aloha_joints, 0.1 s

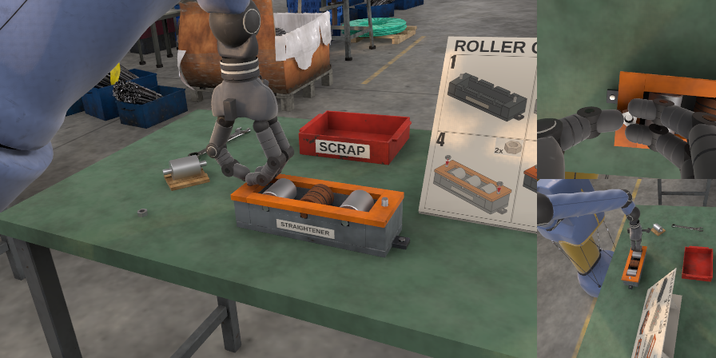R joints 134 26 -126 123 -57 25 -105, 619 -93 922, 0 0 -100, 29 -96 0, 2, tips 0 -15 158, 15 11 160, -15 10 159. Torso joints 514. Base. Camera 63 -713 1306, 63 65 -42, 69 -72 -8
[2.343, 0.453, -2.199, 2.153, -1.000, 0.444, -1.832, 0.02, 0.000, -0.015, 0.158, 0.015, 0.011, 0.160, -0.015, 0.010, 0.159, 0.514, 0.000, 0.000, 0.000]

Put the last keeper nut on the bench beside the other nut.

[2.364, 0.445, -2.228, 2.158, -0.964, 0.444, -2.252, 0.00, 0.000, -0.011, 0.157, 0.015, 0.006, 0.157, -0.015, 0.007, 0.158, 0.514, 0.000, 0.000, 0.000]
